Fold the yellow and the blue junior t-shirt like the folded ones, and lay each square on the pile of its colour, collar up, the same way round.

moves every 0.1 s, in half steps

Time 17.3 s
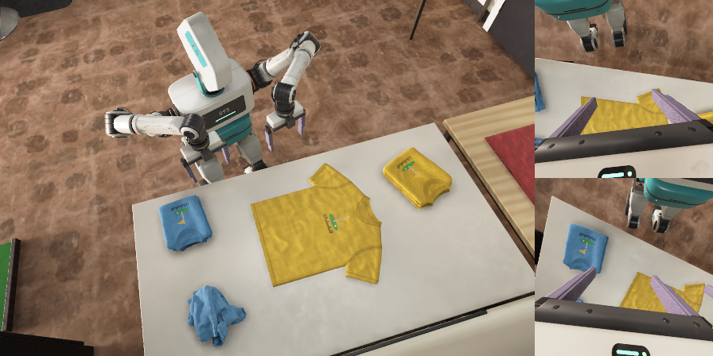C561 R430766409500600500585500553128e360716429 L500775446500600500585500553128e522721517

hold
B500500502
B500500509
B500500518
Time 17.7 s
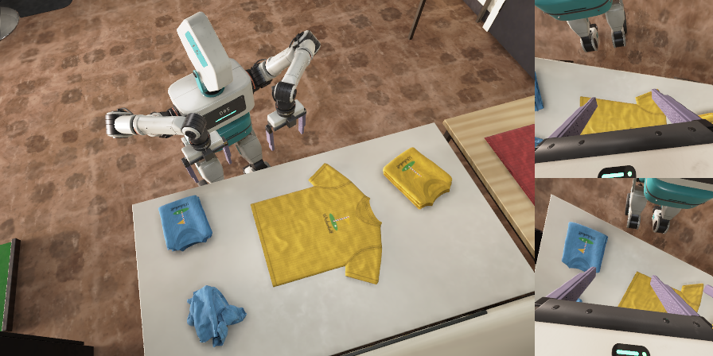C561 R432766409500600500584500554128e361716428 L501775448500600500584500555128e522721518

B500500527
R502500500 B500500535
L502500502 B500500543
B500500550
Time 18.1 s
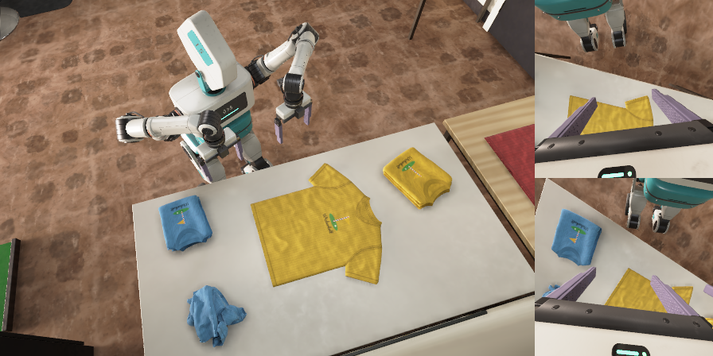C561 R445766412500600500577500564128e371716423 L509775459500600500577500564128e521721529

B500500556
B500500562
R502500502 B500500568
B500500573
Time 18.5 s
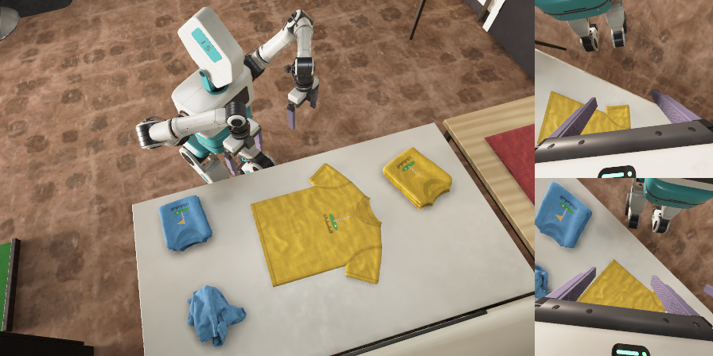C561 R466766420500600500563500578128e390716416 L519775478500600500563500578128e517721549

B500500576
B500500578
B500500579
B500500579
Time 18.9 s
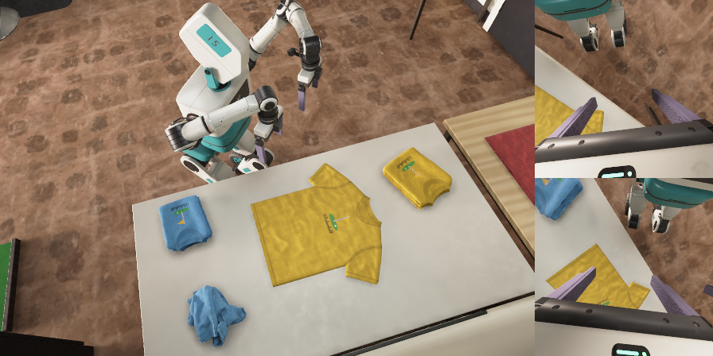C561 R488766435500600500542500591128e415716413 L525775504500600500542500591128e507721573

B500500579
B500500578
B500500575
B500500572
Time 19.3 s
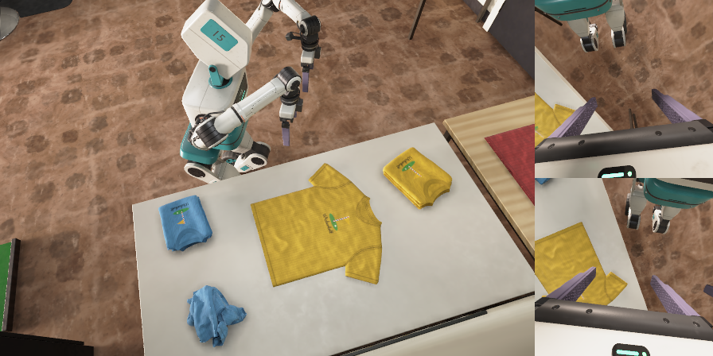C561 R506766455499600500520500598128e441716416 L525775531500600500519500598128e491721593

B500500567
B500500562
R500500498 B500500556
B500500550
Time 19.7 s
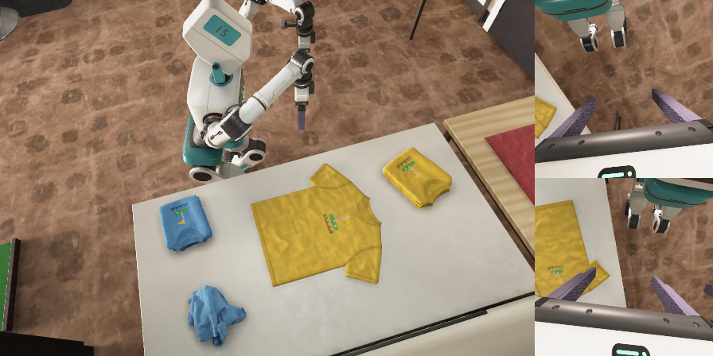C561 R516766472500600500501500600128e460716423 L521775551500600500501500600128e475721606

B500500542
B500500534
L500500498 B500500526
R500500498 B500500518
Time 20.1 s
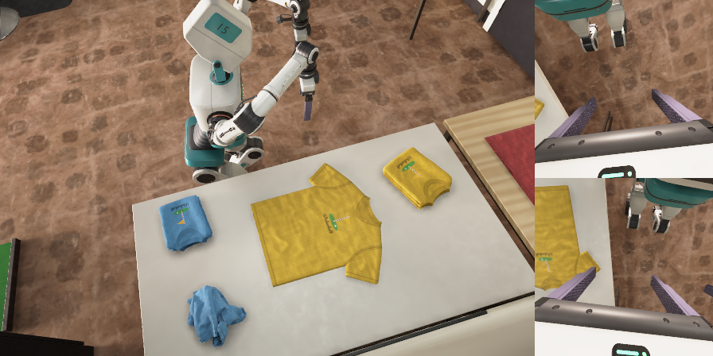C561 R520766482500600500491500600128e470716428 L517775561500600500491500600128e465721612

L500500498 B500500509
R498500498 B504500502
B514500499
B527500500
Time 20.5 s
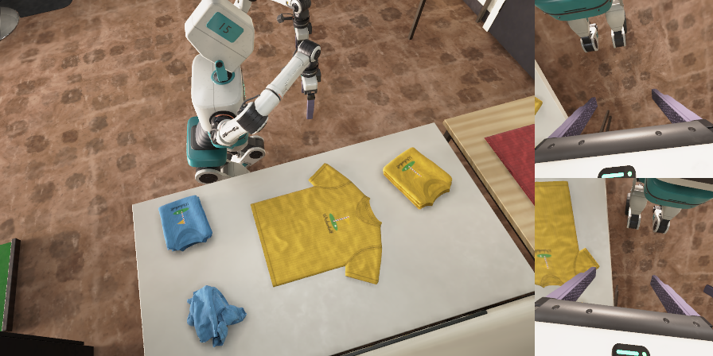C561 R523765483500600500490500600128e474716429 L520775562500600500490500600128e466721613

B539500500
B549500500
B556500500
B560500501
